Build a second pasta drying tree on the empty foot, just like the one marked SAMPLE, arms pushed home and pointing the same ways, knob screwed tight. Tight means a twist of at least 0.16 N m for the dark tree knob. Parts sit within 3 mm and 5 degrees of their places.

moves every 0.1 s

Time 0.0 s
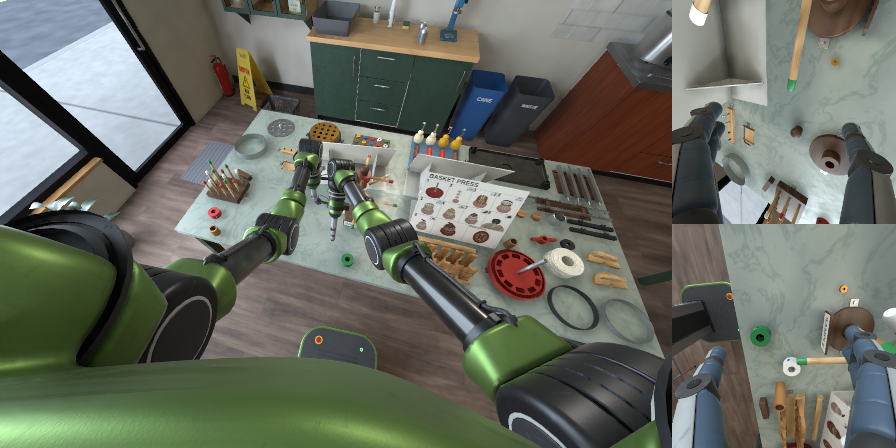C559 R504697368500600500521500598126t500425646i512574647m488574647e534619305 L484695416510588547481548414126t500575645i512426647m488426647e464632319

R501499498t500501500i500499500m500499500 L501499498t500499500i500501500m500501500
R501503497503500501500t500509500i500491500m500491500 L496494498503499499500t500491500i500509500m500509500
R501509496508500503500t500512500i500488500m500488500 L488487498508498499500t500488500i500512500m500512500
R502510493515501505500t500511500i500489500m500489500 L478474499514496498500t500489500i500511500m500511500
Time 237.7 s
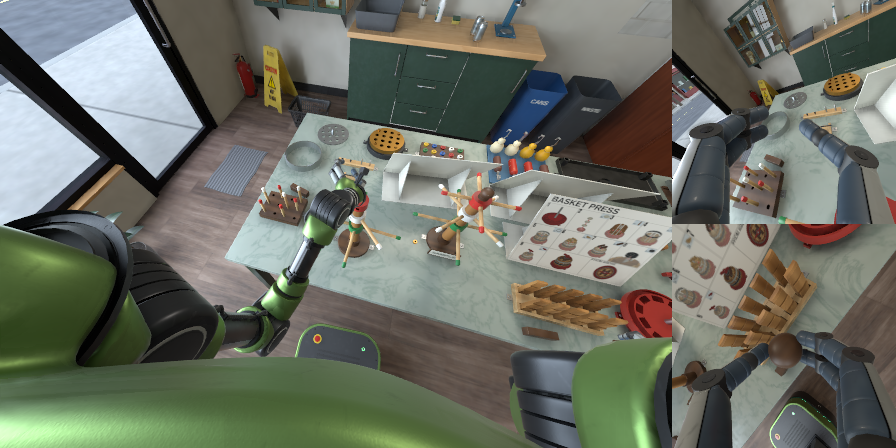C559 R698672253529584546539533414028t500477645i512522646m488522646e604644227 L509632380497523597586551491034t500526645i512475646m488475646e455656267

L425519537500504492500
L424526531500503491500
L424532526501502490500
L424537523501501490500
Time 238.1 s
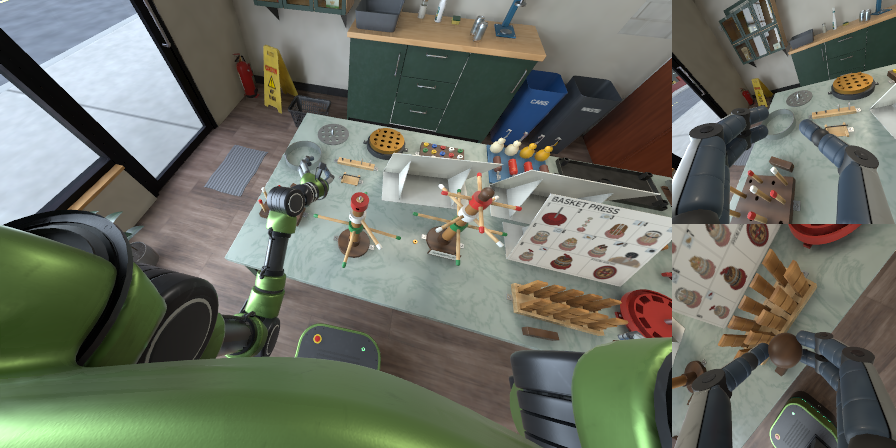C559 R698672253529584546539533414028t500477645i512522646m488522646e605644227 L484641391503523597590542487034t500526645i512475646m488475646e450657263

L425540521502500489500
L425541519503499488500
L426543518504498487500
L426544517505498487500
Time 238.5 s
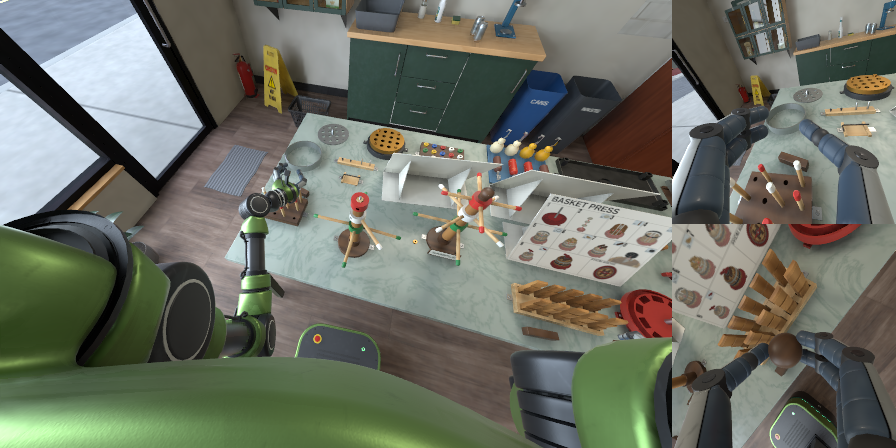C559 R698672253529584546539533414028t500477645i512522646m488522646e605644227 L460656399506519598595529489034t500526645i512475646m488475646e449657262

L428546516506498486500
L429547515507497484500
L432547513508496483500
L436546511508495483500
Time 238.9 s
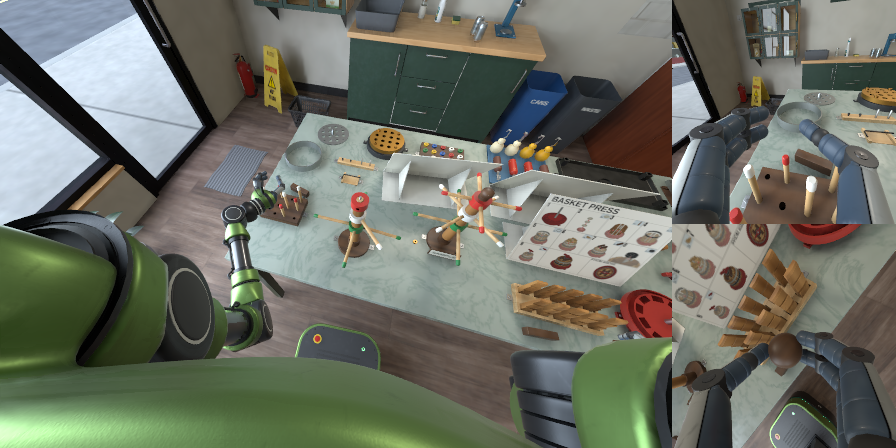C559 R698672253529584546539533414028t500477645i512522646m488522646e605644227 L437672404506511599599512493034t500526645i512475646m488475646e446656269

L448542507507495486500
L461536504506496490500
L478532501504497494500
L489529500
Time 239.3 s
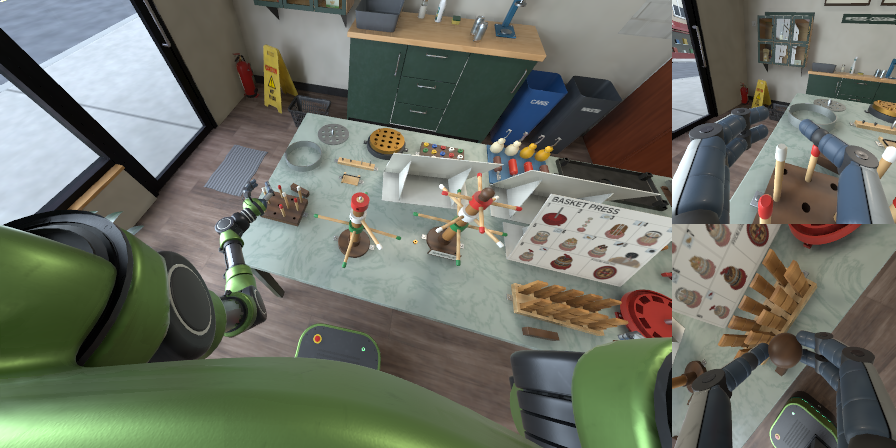C559 R698672253529584546539533414028t500477645i512522646m488522646e605644226 L425684406503503600600501497034t500526645i512475646m488475646e441655277

L496528500
L499527499
L499525499
L499522499
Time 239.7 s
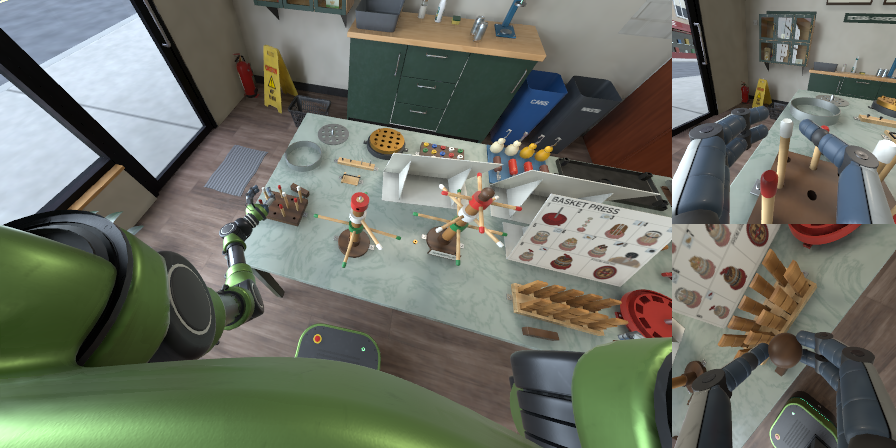C559 R698672253529584546539533414028t500477645i512522646m488522646e605644227 L424693406502503600600500498034t500526645i512475646m488475646e439654281

L499515499
hold
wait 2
L500500499
hold
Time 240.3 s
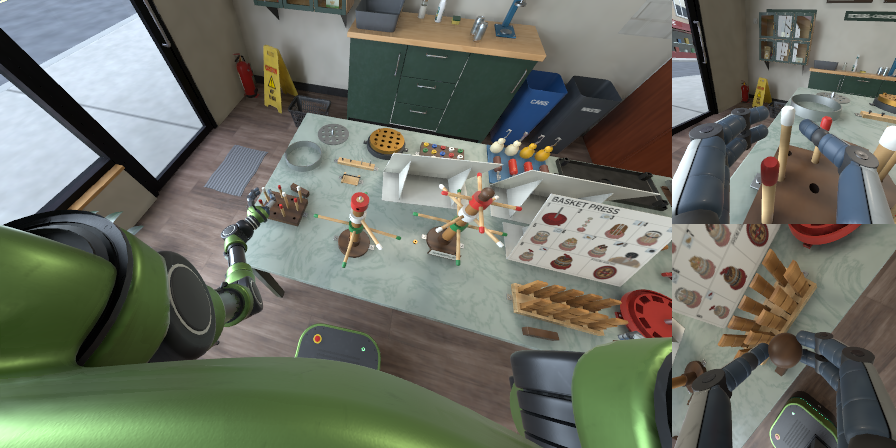C559 R698672253529584546539533414028t500477645i512522646m488522646e605644227 L424696406502503600600500498034t500526645i512475646m488475646e438653283

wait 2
Lt500497500i500503500m500503500
Li500504500m500504500
Lt500496500m500504500
Lt500496500i500504500m500504500
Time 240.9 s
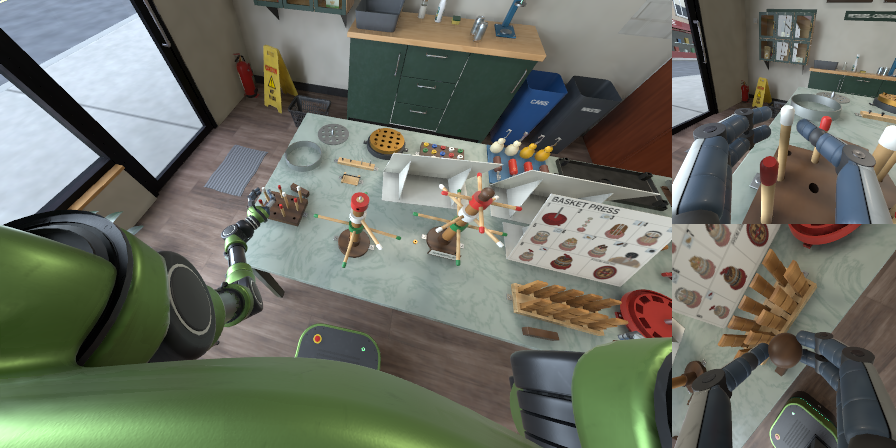C559 R698672253529584546539533414028t500477645i512522646m488522646e605644227 L424696406502503600600500498027t500522645i512479646m488479646e438653283

Li500504500m500504500
Lt500497500i500504500m500504500
Lt500497500i500504500m500504500
Lt500497500i500504500m500504500
